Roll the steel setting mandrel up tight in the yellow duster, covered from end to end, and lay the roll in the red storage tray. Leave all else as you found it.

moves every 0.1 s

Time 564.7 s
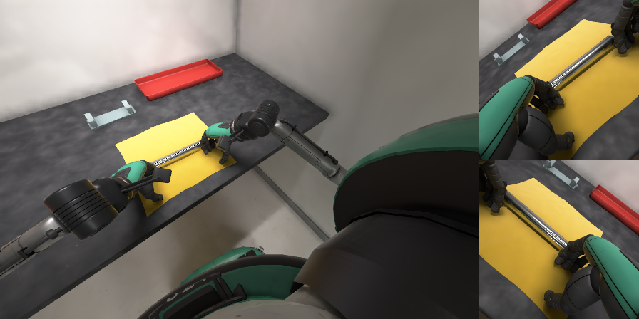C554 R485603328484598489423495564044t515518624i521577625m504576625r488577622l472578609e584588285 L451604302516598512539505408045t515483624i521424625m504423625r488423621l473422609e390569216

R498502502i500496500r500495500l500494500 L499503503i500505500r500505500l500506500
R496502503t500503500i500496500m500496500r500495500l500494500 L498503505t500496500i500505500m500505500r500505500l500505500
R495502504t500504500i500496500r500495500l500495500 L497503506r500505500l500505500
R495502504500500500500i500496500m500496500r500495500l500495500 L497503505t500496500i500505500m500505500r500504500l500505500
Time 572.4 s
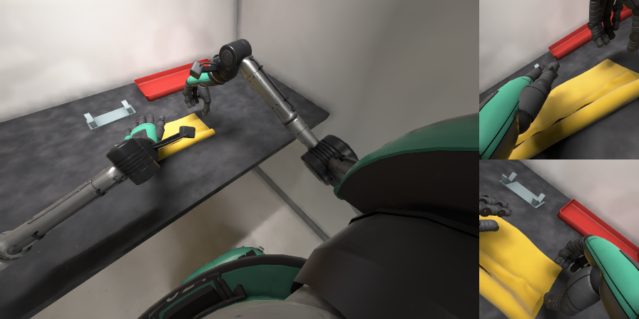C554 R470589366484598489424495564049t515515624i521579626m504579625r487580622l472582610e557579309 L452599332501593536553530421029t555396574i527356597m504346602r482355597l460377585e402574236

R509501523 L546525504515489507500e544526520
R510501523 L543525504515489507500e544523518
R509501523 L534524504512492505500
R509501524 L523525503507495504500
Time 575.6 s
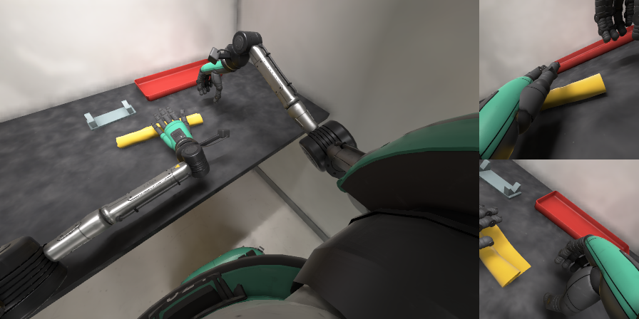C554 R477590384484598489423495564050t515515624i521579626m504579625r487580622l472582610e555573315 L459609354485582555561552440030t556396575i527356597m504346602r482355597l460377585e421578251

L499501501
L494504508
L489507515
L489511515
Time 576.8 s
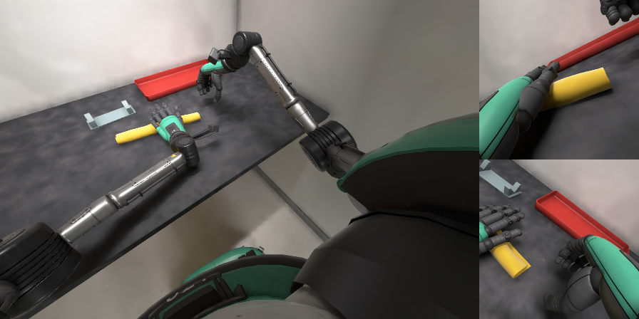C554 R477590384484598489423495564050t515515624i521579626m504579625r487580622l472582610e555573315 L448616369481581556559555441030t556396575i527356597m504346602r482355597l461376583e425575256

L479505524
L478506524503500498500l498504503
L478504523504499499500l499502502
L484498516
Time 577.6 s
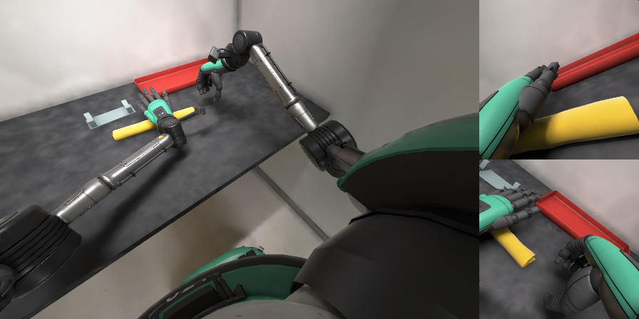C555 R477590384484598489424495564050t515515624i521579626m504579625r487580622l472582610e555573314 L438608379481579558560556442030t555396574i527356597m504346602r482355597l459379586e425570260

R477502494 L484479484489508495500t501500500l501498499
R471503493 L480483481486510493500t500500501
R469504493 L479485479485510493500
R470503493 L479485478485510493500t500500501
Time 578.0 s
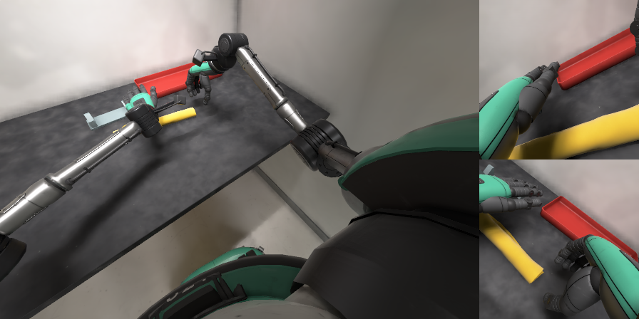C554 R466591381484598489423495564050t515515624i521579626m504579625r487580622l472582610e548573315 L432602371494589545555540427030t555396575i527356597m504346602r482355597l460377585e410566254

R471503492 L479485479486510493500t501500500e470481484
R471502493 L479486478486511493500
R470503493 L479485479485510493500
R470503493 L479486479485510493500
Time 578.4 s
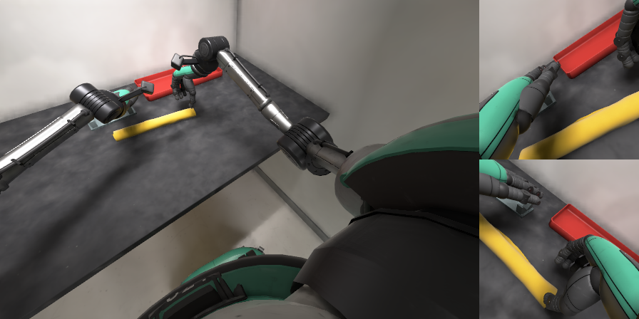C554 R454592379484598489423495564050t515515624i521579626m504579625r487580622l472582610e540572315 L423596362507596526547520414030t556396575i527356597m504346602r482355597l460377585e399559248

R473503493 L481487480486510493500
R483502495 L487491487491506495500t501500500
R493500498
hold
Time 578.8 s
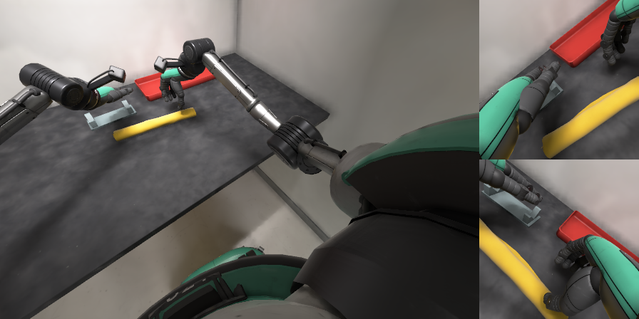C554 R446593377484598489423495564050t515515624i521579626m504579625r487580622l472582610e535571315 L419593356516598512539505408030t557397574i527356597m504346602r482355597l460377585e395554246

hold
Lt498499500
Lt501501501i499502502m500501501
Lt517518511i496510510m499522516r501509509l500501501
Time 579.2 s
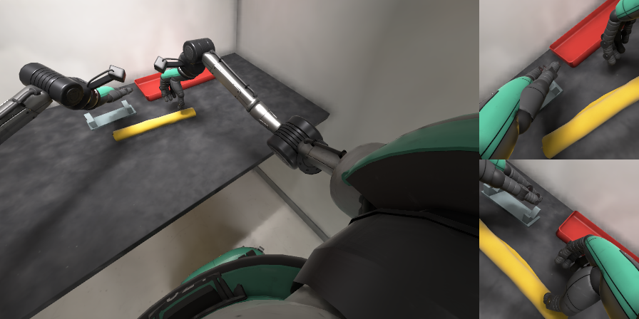C554 R446593377484598489423495564050t515515624i521579626m504579625r487580622l472582610e535571315 L418593356516598512540505408030t557397575i527357598m504347602r482355597l460377585e395554246

Lt521546529i492522519m499569522r502548523l502521515
Lt501574543i491527520m501600490r506591505l511563514
Lt458589540i493528516m503582455r507590465l518579484
Lt444573522r505553447l514557459
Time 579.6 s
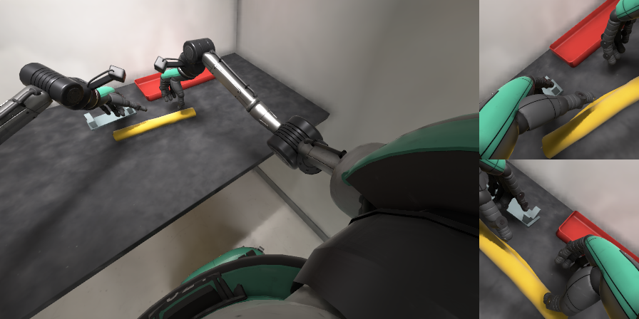C554 R446593377484598489423494564050t515515624i521579626m504579625r487580622l472582610e535571315 L419593356516598512540505408036t563468619i517386620m505449600r488446604l468441599e395554246

Lt457540506l511521464
Lt481520497m500501493l505502485
Lt490508498r500500496l502500495
Rt500499500i499502500 Ll501499496
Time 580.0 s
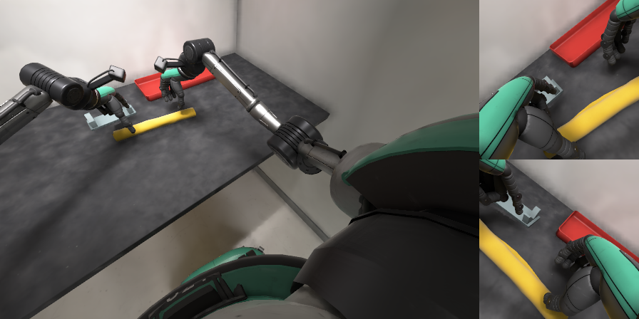C554 R446593377484598489423494564050t515515624i521579626m504579625r487580622l472582610e535571315 L419593356516598512540505408071t519511624i516394623m506457575r490460567l479462562e395554246

Rt500493501i498508501m500489495r501494498l500498500
Rt500484501i497517500m501474480r501477488l502483498 Ll500500499
Rt500478500i495521499m502468462r502462465l506463483
Rt500481498i496518497m502478458r502470454l506461462
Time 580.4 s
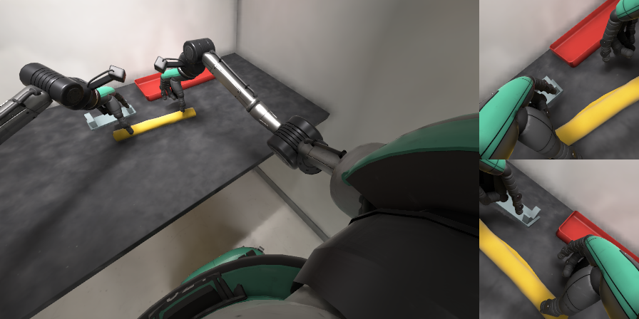C554 R446593377484598489423494564060t515499625i518596626m505553604r488554607l475562606e535571315 L418593356516598512540505408072t515512623i516394623m506457574r490460566l479461560e395554246

Rm501491471r501486460l503477457
hold
Rm500499496r501500493l501500489
Rr501500498l501500498
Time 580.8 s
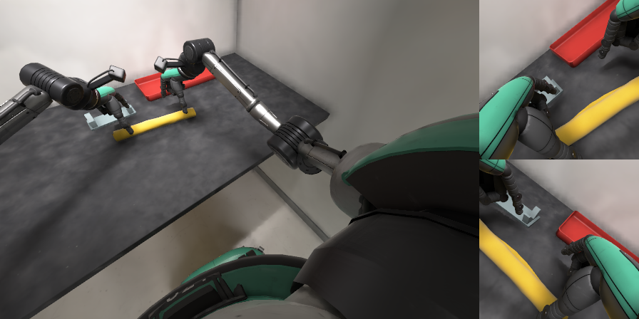C554 R446593377484598489423494564070t515489623i515604624m506544575r490540567l478539563e535571315 L418593356516598512540505408072t515512623i516394623m506457574r490460566l479461560e395554246

R501500498499501500500t500509501i499496501l501500496 L501501499500502500500t499490502i499511502
R503502495499503499500t500514501i499490501r500500499 L503504498499504500500t499485502i499517502
R505505492499504499500t500515501i500488501 L504507497498506499500t500484501i500517501
R505506490499505498500t500512500i500491499 L504509497498506499500t500489500i500513500
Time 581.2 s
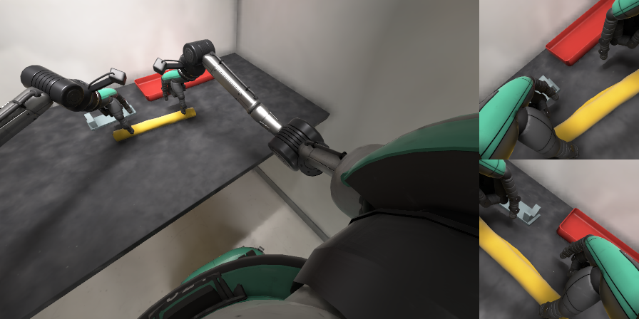C554 R447594375484598489426496567052t515501624i515593626m506543575r490540566l479539560e536573314 L420595355516598510535504406050t515499625i515410625m506457574r490460566l479461560e395555245

R505508491499505498500t500513500i500491499 L503511498499505499500t500490500i500511500
R504509493499504499500t500507500i500489500 L502513498499504500500i500506500
R503513495t500505500i500494500 L502514499t500495500i500504500
R501515497t500503500i500495500 L501514499t500497500i500502500
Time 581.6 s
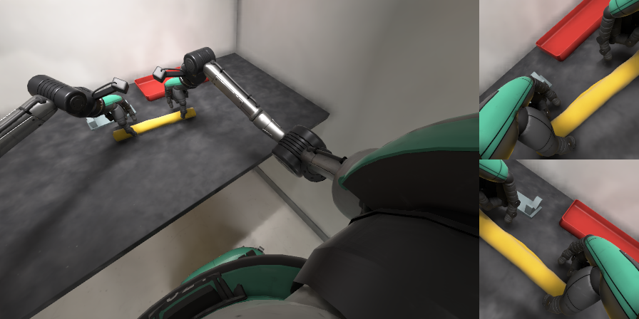C554 R449598372485598488429498571035t515512624i515582625m506543575r490540566l479539560e538576312 L421600355517598508530502405036t515489625i515420625m506457574r490460566l479461560e396557245

R501517499t500503500i500497500 L501513499t500497500
R500515499t501506500i501492500m500500499 L500512500t500497500
R500511500t500499500i500499500 L500510500t501495499i501507499l500500499
R500506499t500499500i500501500 Lt501500500i500501500l500500499
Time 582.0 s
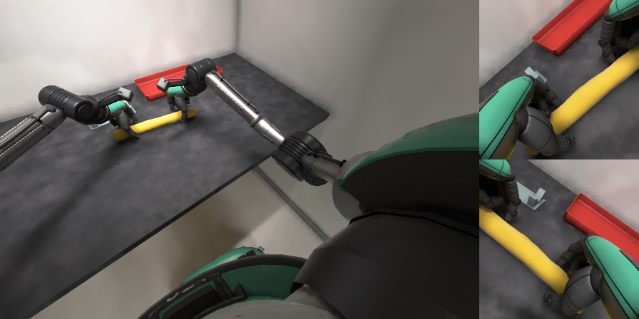C554 R449604372485598488429498571028t515516624i515576625m506543574r490540566l479539560e539578311 L421604355518598508530502405031t515486624i515423625m506457574r490460566l479461560e397558245

Rt500499500i500502500 Lt500499500i500499500l501500500
Lt500499500l500500501
Rt500498500
Rt499500500i500498500 Lt500498500i500501500
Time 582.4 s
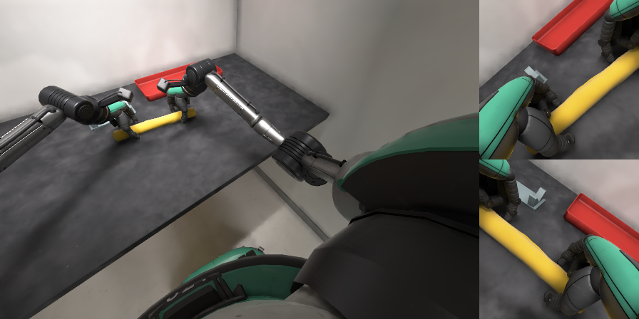C554 R449604372485598488429498571029t515517624i515578625m506543574r490540566l479539560e539578311 L420604355518598508530502405031t515485624i515422625m506457574r490460566l478461560e396559245

R500502500t500506500i500493500 L500502500t500493500i500507500
R500501500t500511500i500488500 L500501500t500488500i500511500l501500500
R500501501t500511500i500488500 Lt500488500i500511500e498497500
Rt500511500i500488500m500500501 L499501500500500500500t499489500i500511500
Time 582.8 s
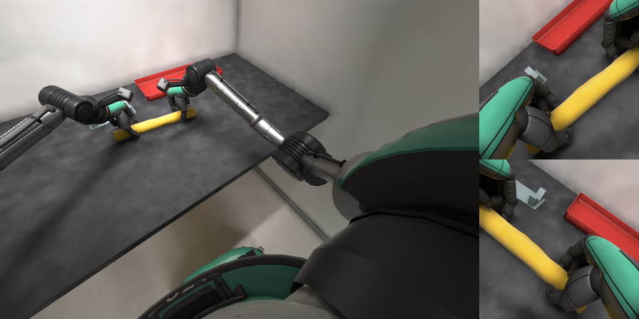C554 R449604372485598488429498571015t516525624i515567626m506543574r490540566l479539560e539578311 L420604355517598507530502405016t516476624i515432625m506457574r490460566l479461560e396558245

R501501501t500509500i500494500 Lt500490500i500505500
R502501501t499504500i500494500 L498501499t499496500i500506500
R502502502t500514496i502483495m500500499r500500499 Lt500495499i501507499
R502502502t502531488i506465486m500500497r500500497l500500498 L497501500t501477492i504526491m500500498r500500498l500500498
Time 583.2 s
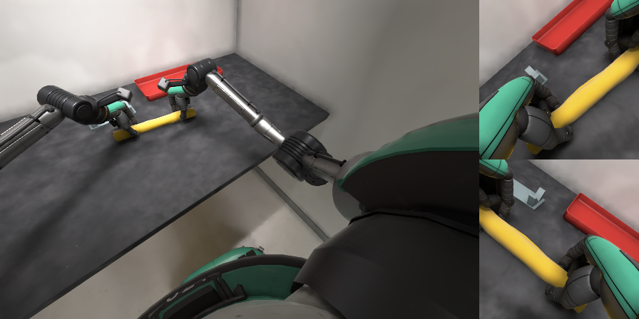C554 R449603372485598488429498571013t517526625i515565626m506543574r490540566l479539559e539578311 L420604354518598507530502405014t517474625i515433626m506457574r490460566l479461560e396558245

Rt503543480i509456476l501500497 L497501499t503461483i508540481m500500497r500500497l500500497
R502501501t503543480m500500497r500500497 Lt504453476i510546473m500500497l501500497
R502499501t502541481i509458477m500500497r500500497l501501497 L498499499i510545474m500500497r500500497l501499497
R502497501t501539482i508459479m500500497r500500497 L498496500m500500497r500500497
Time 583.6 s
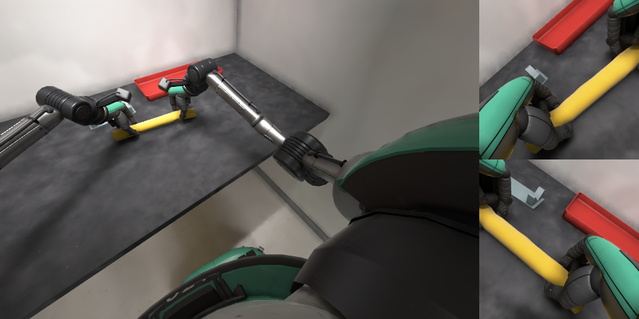C554 R450603372485598488429498571011t520528624i515566626m506543570r490540562l480539556e539578310 L420604354518598507530502405010t518470624i515434626m506456570r490460562l479460556e396558244

R501494501t500537483i508459480m500500497r500500497l500500498 L499494500t503457478m500500497l500500498
R501492500t499535485i508460481m500500497r500500497l500500498 L499491500m500500497r500500497l500500498
R501490500500500500500t498532486i507461482m500500497l500500498 L500488500m500500497l500500498
R501488500t497526491i506469488m500500497r500501497l500501498 L500487500t502462480i510547475m500500497r500499497l500499498
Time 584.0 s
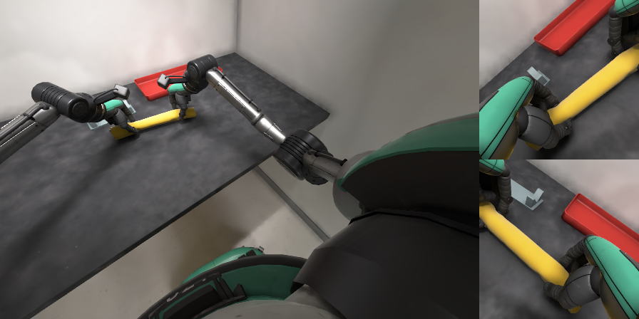C555 R450601372485598487430499571011t521528624i515565626m506543566r491540559l479539553e540577311 L420602354518598507530501405008t519467623i514432626m507456566r490460559l479460553e395557244

Rt496525492i505470489m500500497l500501498 L500490500m500500497l500499498
R500494501m500501498 Lt502461479i511548474r500499498l500499498
Rt497525492i505472490m500501498r499501499l500501499 Li510548474m500499498r500499499
Rt496517495i501480493m500501498r499501498l500501499 Ll500499499
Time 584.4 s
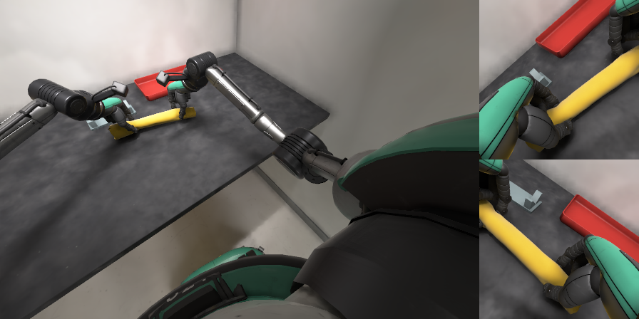C555 R450600373485598487430499571014t521526625i519566627m506544563r490541556l479541551e539577311 L420601354517598507530502405008t520467623i514432626m507456563r490459557l478459551e395556244

R500496499t495514497i499482495m500501498r499501499 Lm500499499r499499499
Rm500501499r500502499l500501499 Lr499499499
R501492500t498519495i503479493l500501500 L500492500r500498499
R500484502t498518495i503480494m500500501r500501500 L499483501
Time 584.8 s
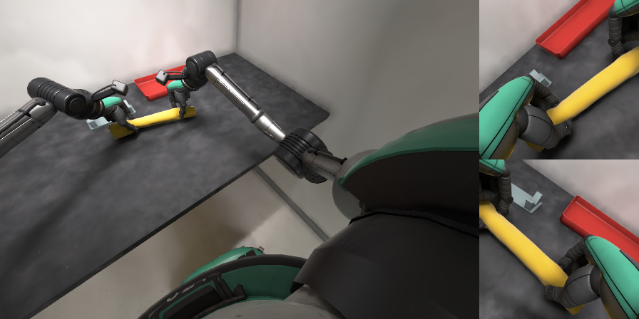C555 R450599372485598488430498571014t518526626i515565627m506545562r490543555l478542550e539576311 L420599354517598507530502405008t520467623i515432626m507455563r490457556l478458551e395556244

R498474505501500501500t498515496i503483495 L497473505501501500500r500499500
R496469509502501501500t498513497i502484496 L494468509502501501500
R493470515503501501500t498513497i502485496m500500501 L490469517503501501500
R489476523504501502500r500500501l501499501 L486474525504501502500
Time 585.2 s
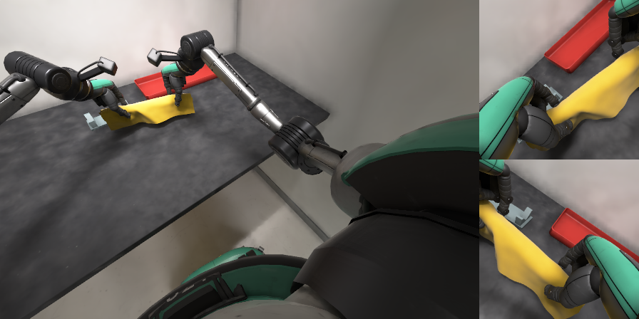C554 R447588377484598490430496572014t518526625i515565627m506545563r490543556l478542551e536571315 L417588360517598510528505404008t520467623i514432626m507455563r490457556l478458551e396552247

R486485532505502503500t498512497m500500502 L482483533505502503500
R482492539506503504500i502486496r500499501 L478491541506502504500
R481497541507503504500m500500502r500499501l500500501 L477498542507502504500
R482499539507503504500 L477499541507502504500
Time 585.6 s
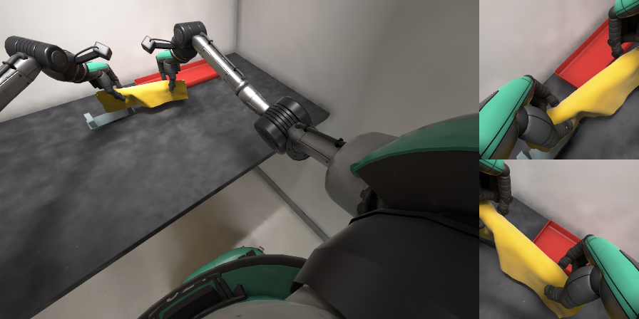C555 R440586393479598498433487573015t518525625i515565627m507545565r490542557l478541552e527562318 L409586376513598516525513404008t521467623i514432626m507455563r490457556l478458551e404548258

R484500534507502503500t498515496i503483495 L480499535507502503500
R491499522t499520495i504478494m500500499r500501500 L487498521505501503500
R498498509503501501500t499521494i504477493r500501499l500500499 L494498507
R501498501t498521494i503476492
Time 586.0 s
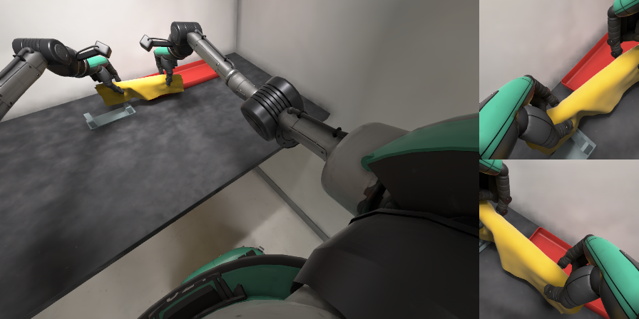C555 R436586401477597503435482574014t518526625i516565627m507545564r490543557l478541552e519552318 L405586384510597521523518404008t521467623i515432626m507455563r490457556l478458551e414544266

Rt498519495i503479493m500500499
Rt498516496i503482495r499500499
Rt498514497i503484496
Rt497513497i501485496
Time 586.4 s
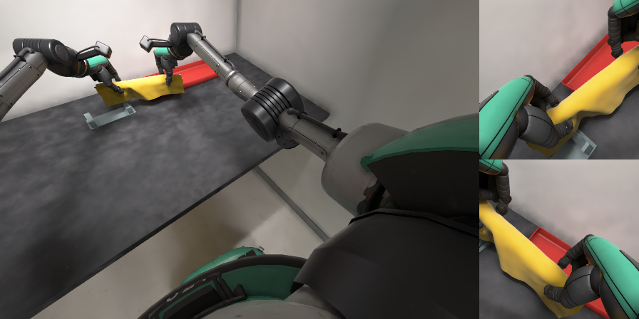C555 R436586401477597504435482574014t518525626i515565627m507545563r490543556l478541551e519553318 L405586384510597521523518404008t521467623i515432626m507455563r490457556l478458551e414544266

Rt497512497i501486496m500500501 L499498499 B501499500
Rt497510498i501488497m500500502r500500502l501500501 B501497501
Rt497509498i502489497m500499503r500499503l501499502 B502496502
Rm500499504r500499503l501499503 B502495502
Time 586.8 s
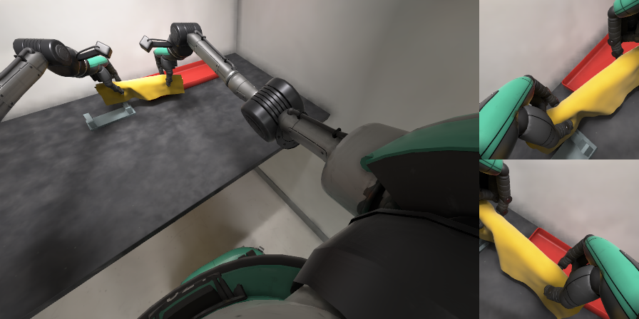C554 R436586401477597504435481574015t518525626i515565627m507544565r490542558l478541553e519553318 L405586384510597521523519404008t521467623i515432626m507455563r490457556l478458551e414544266

Rt497508498i501490498m500499504r500499503l501499503 B503494502
Rt498511498i502488497r500499503 B503493502
Rt498514497i503484496m500501500r500500501 B503492502
Rm500501498r500501498l500501498 B503491503
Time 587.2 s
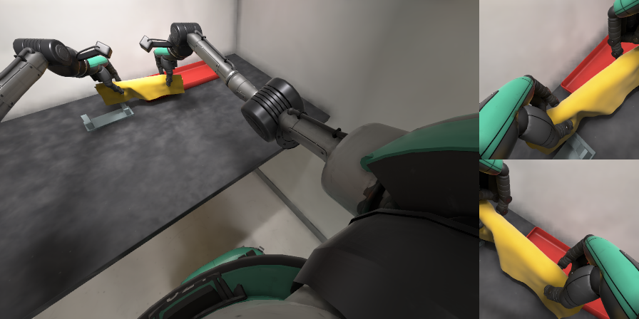C555 R436586401477597504435482574014t518525626i516565627m507544568r490541561l479540555e519553318 L405586384510597521523519404008t521467623i515432626m507455563r490457556l478458551e414544266

Rt498513497i502486496 B504490503
Rt497509498i501489497 B505490503
Rm500500501r500499501l501499501 B505490503
Rt497511498i501488497 B504490504
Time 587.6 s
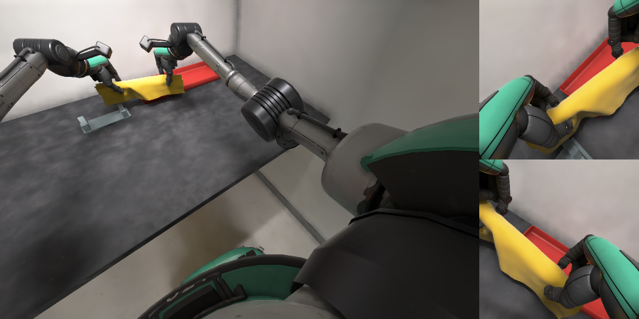C555 R436586401477597504435482574015t518525626i515565627m507544567r490541560l479540554e519553318 L405586384510597521523519404008t521467623i515432626m507455563r490457556l478458551e414544266

Rt498514497i502485496 B504490504
Rm500500498r500501498l500501499 B504490504
B505490503
Rt498511498i502487497 B504490503
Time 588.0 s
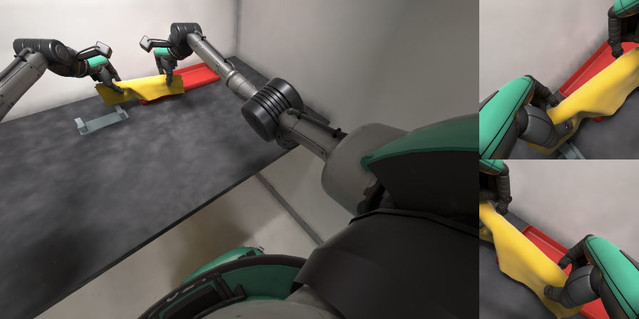C554 R436586401477597504435482574015t518525626i515565627m507544566r490542558l478541553e519553318 L405586384510597521523519404008t521467623i515432626m507455563r490457556l478458551e414544266

B504491503
Rm500500501r500500501 B504492503
Rt497507498i501492498m499500502r500499502l501499501 B504492502
Rm499499504r500499503l501499503 B503493502
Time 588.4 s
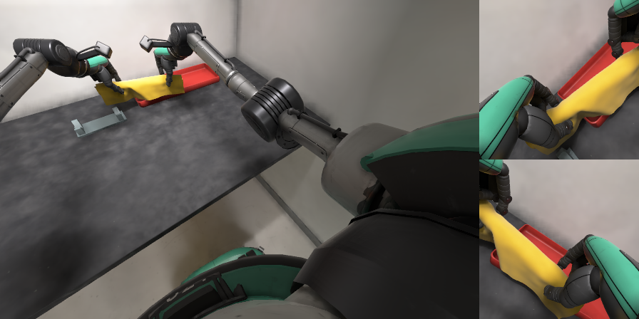C554 R436586401477597504435482574015t518525626i515565627m506544567r490541560l479540554e519553318 L405586384510597521523519404008t521467623i515432626m507455563r490457556l478458551e414544266

Rm500499505r500499504l500499504 B502494502
Rt497509498i501490497 B502496502
Rt498514497i502485496 B501497501
Rt498519495i503480494m500501498r500500498l501500498
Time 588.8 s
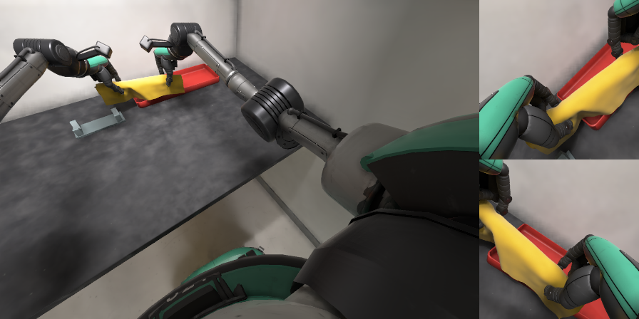C555 R436586401477597504435482574014t518525625i515565627m507543571r490541563l478540557e519553318 L405586384510597521523519404008t521467623i515432626m507455563r490457556l478458551e414544266

Rt499526493i504474491m500500497 B501498501
Rt500527492i505472490m500500497r500500497 B503492503
Ri505473490m500500497r500500497l500501498 B508482506
Rt499523493i504476492m500500497l500501498 B513470510
